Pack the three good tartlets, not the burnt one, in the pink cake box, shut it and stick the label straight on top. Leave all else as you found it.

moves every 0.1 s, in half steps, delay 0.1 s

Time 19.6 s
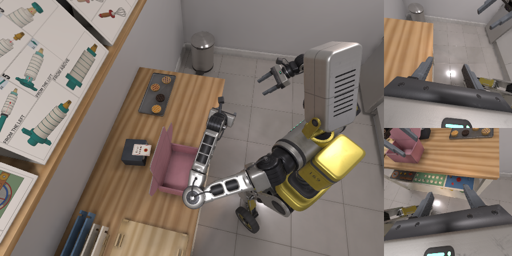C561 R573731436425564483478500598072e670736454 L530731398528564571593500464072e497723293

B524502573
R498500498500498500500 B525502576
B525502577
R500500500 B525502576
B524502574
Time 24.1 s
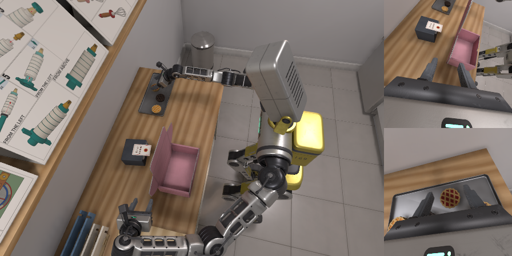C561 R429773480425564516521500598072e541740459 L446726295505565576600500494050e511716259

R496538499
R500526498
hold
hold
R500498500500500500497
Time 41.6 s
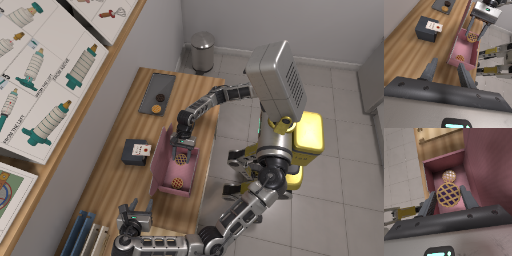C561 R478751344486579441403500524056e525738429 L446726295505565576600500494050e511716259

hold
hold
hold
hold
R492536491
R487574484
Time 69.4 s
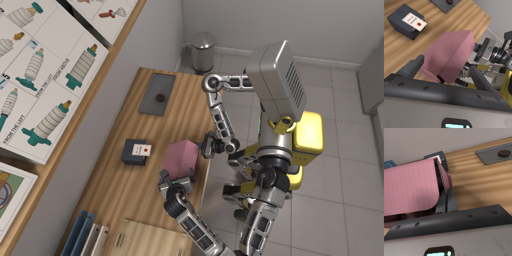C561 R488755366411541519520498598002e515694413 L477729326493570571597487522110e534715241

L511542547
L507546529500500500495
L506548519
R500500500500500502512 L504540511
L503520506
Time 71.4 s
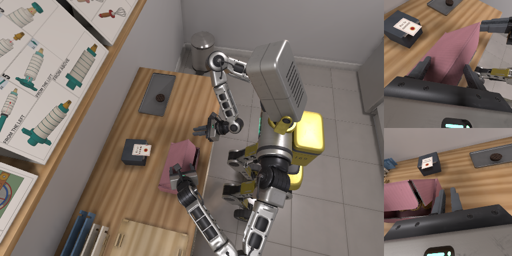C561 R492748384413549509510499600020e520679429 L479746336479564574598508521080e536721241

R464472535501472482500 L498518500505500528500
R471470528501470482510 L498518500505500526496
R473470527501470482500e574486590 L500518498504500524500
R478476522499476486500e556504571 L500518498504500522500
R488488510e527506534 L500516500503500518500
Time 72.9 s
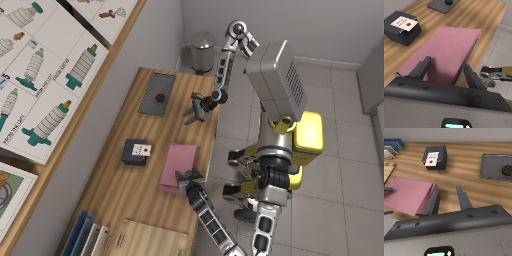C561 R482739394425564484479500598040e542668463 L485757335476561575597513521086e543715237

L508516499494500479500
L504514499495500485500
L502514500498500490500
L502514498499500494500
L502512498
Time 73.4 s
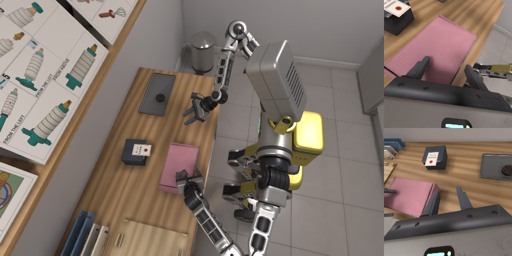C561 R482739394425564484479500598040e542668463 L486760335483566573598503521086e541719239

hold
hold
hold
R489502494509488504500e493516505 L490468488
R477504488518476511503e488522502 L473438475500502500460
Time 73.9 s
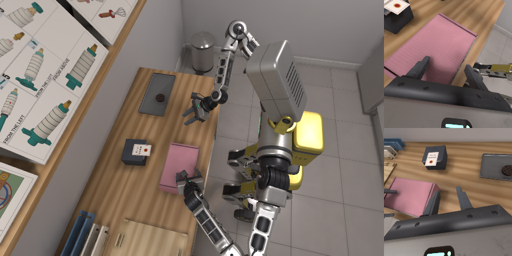C561 R482739394425564484478499598040e542668463 L486760334484566573598501520086e541719239

R473502487523474512500e487516498 L449442467502504502460
R475502486523474512500e488518500 L432462462504504501460
R475502484523472512500e488520502 L423472459504506501460
R475504486523472512503e491524504 L426478463504506501463
R475504486521472512500e490524500 L455488478
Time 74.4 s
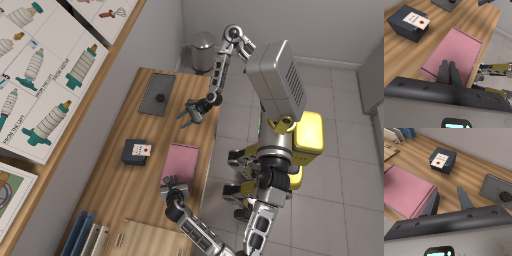C561 R474740390423559477453473584046e538675463 L467747323486563576599502516000e535723243

R475502486521472512500e492520503 L487496494
R477502486523474512500e490518500
R475504486523474512504e490520500
R475504484521472512500e491516498
R477504486521472512500e493514497
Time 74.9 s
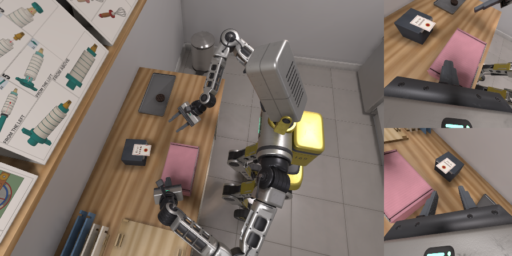C561 R467741385423556468438451561050e536680463 L466746323486563576599502516000e534724243

R477504486523474512500e491512496
R475504486523474512503e491512498
R475504486523472512500e491518498
R477504486521472512500e491512494
R477504486521474512500e490506492
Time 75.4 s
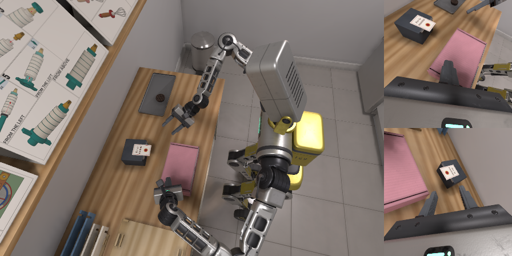C561 R461742382426555461433434535053e534683462 L466746323486563576599502516000e534724243

R475506484523474512503e487502484
R463516476522474510500e476510472
R450524471518478509500e468512459
R443532466511486506500e465518452
R443536468e463524446
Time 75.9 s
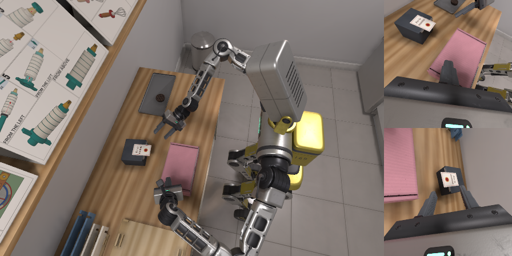C561 R448748374430556455436424505056e526687452 L466746323486563576599503516000e534724243

R457528475
R475518486
R491508494
R498502498500500500500
hold
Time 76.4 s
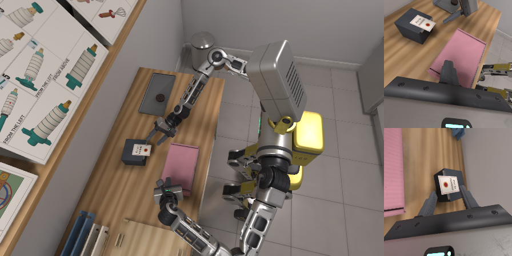C561 R442752371431556455436424504056e522690445 L466746323486563576599502516000e534724243

hold
R482516489
R465532478
R463534474
R468526480
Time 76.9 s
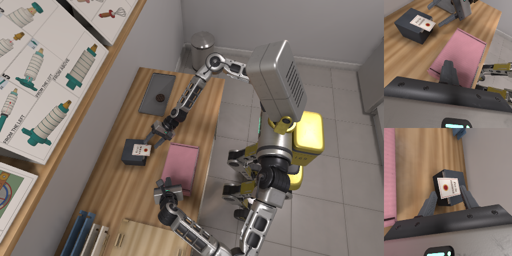C561 R436757367431556455436424504056e518694438 L466746323486563576599502516000e534724243

R477518484
R484512489
hold
hold
hold
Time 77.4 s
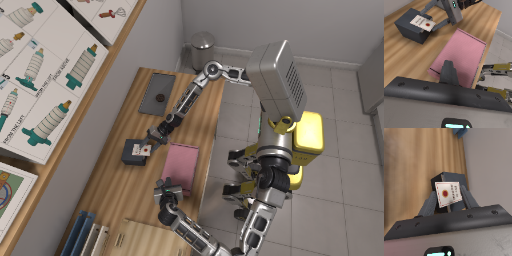C561 R432760364431556455436424504056e517696433 L466746323486563576599502516000e534724243

R500500500500500500460
R500500500500500500460
R496498501500500502460
R487500506500502502483
hold
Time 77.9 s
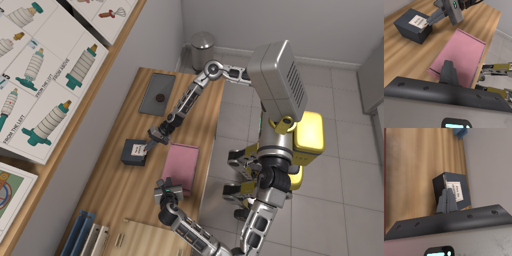C561 R432760364430555454436423504000e517696434 L466746323486563576599502516000e534724243

hold
hold
hold
R494484499
R490464500
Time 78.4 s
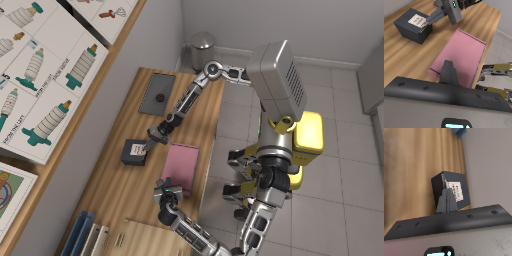C561 R432759364430555454436423504000e517695433 L466746323486563576599502516000e534724243

R492448499
R497442496e509430474
R512438490e515428481
R528440485500502498500e515450505
R554464476500506498500e511490535
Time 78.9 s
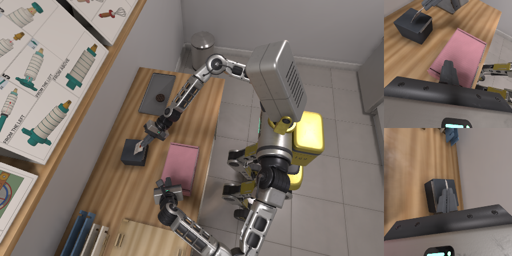C561 R433745363430555455436423505000e519681429 L466746322486563576599502516000e534724243

R577488465502506500500
R588500461500506500500
R592504459498506500500
R592506459500506502500e495512497
R592506459500508500500e494502481
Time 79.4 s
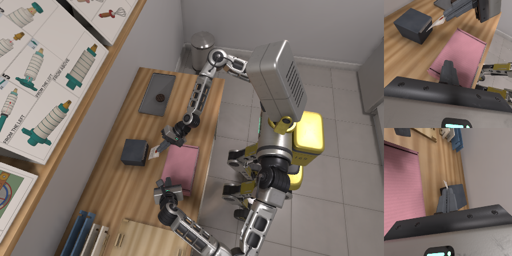C561 R458742352427556460436423509000e520683437 L466746323486563576599502516000e534724243

R590508457500508500500e491506473
R583508462500506500500e491506471
R560506473500504500500e493500473
R538504483
R517502493
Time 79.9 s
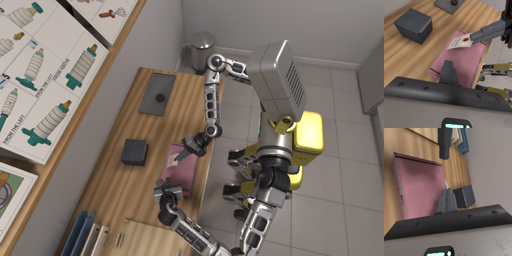C561 R476744344425556463437423512000e518684431 L466746323486563576599502516000e534724243

hold
R500500500
hold
R500502500
R506516499
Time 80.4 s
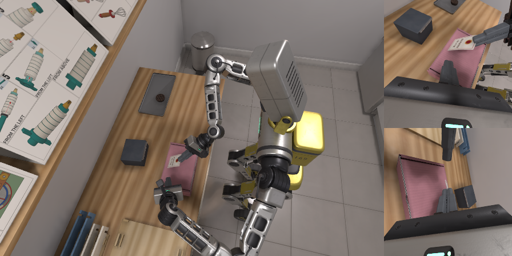C561 R477744343426556463437423512000e518684429 L466746323486563576599502516000e534724243

R512530498 L501502504
R515532495 L502506524
R518530497 L503512548
R516530497 L504520566
R512530498 L508526578
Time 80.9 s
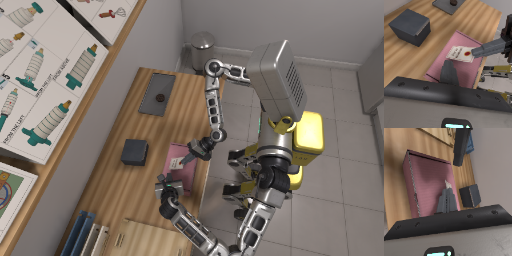C561 R481751342426556463437423512000e517689428 L466748330486563576599502516000e532726245

R510526498e497514492 L512532573
R510522498e498510488 L512536563
R506512499 L507534539
L503530518
L501524504
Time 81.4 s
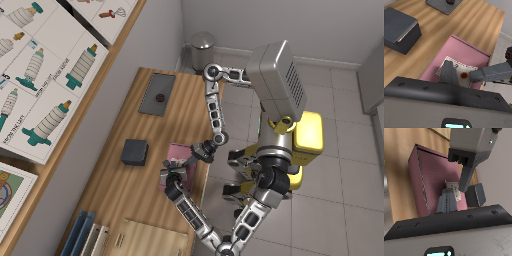C561 R483757342426556463437423512000e516693426 L468757346486563576599502516000e526735253

L500518500
L500510500
hold
hold
hold
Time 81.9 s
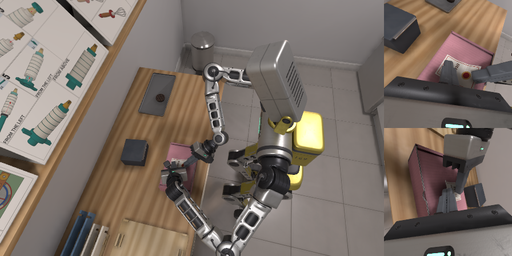C561 R483757342426556463437423512000e516693426 L469760346486563576599503516000e526736253

R500502500500500500518
hold
hold
L500504498
R510498498
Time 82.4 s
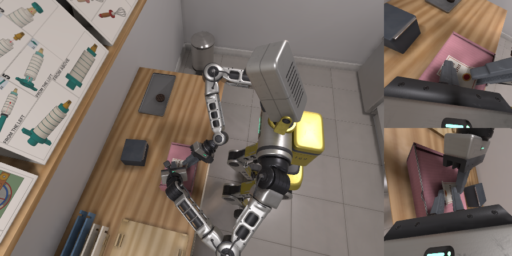C561 R483757342426556463437423512018e516693426 L469760346486563576599503516000e526736254

R524498496
R535496493
R541492492
R537476511 L502496498
R523452547500502498500 L504482497
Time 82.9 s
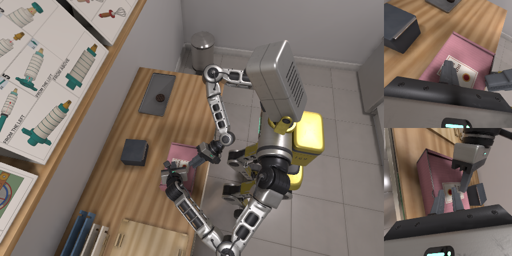C561 R492754342426556463437423512018e516692425 L469760346486563576599502516000e526736253

R509440572495506495507e525450579 L514474497498500500522
R502446577486510490500e533460591 L536482495
R498460567479514486513 L547496491500500500500
R494474558476518482500 L545510492
R491482550476520482509 L533520494
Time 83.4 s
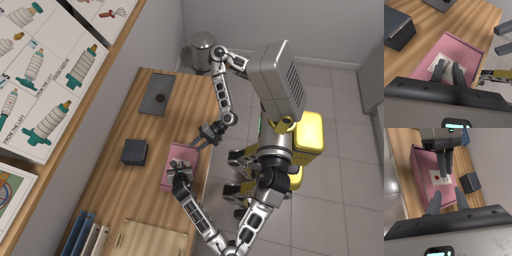C561 R493741361428558463431434529033e524685449 L478757344486564576599503516022e531731248

R491484549474520482500 L516524497
R491482549474520482508 L502520500
R491484549476520482500e541500557 L498510500
R492488536481514485500
R497494517491506494500
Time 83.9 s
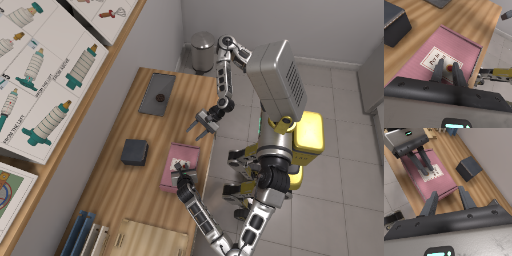C561 R491737373430561462430453553050e533687462 L480761344486563576599503516022e533732247

hold
hold
L499478492
L497450484500500500503
L495440472500500500503
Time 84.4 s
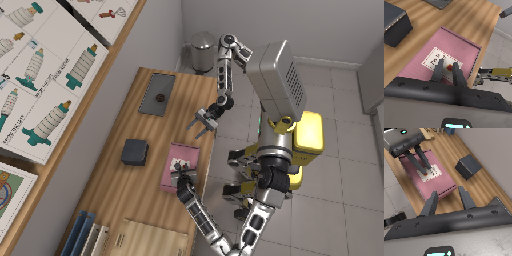C561 R491737374431561461430455555050e535687465 L479757343486563576599503516022e533731246

L495446460500500500512
L491452443500500500500
L489456431500500500508
L488458425
L490460423500500498508
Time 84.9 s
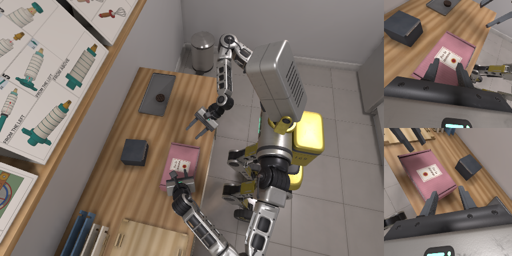C561 R491737374431561461430455555050e535687465 L477742326485563576599503516042e540714238

L490460423
L489462431
L494476458
L497492486
hold
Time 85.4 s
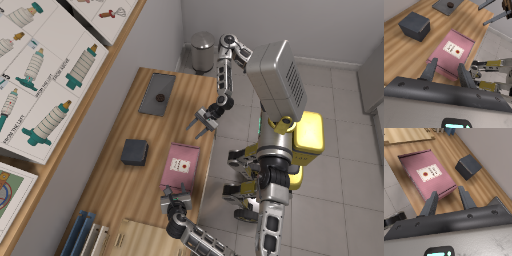C561 R491737374431561461430455555050e535687465 L475734312486564576599502516050e546700235

hold
L500500500500500502500
hold
hold
hold
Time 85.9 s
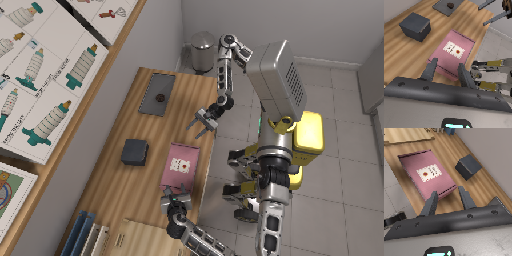C561 R491737374431561461430455555050e535687465 L475734312485563576599503516050e546700235

hold
hold
hold
hold
hold
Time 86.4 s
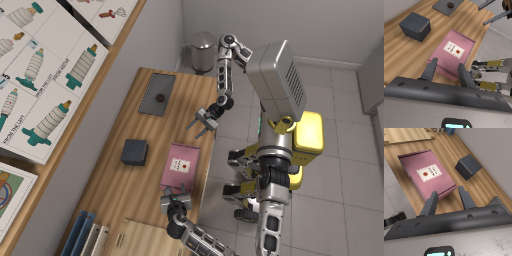C561 R491737374431561461430455555050e535687465 L475734312485563576599503516050e546700235

hold
hold
hold
hold
hold
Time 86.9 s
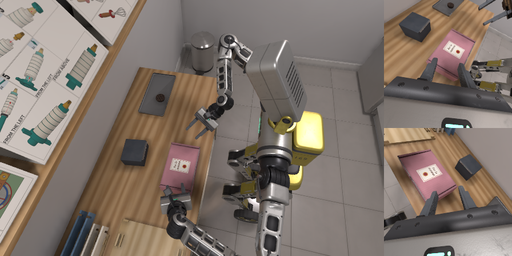C561 R491737374431561461430455555050e535687465 L475734312485563576599503516050e546700235

done
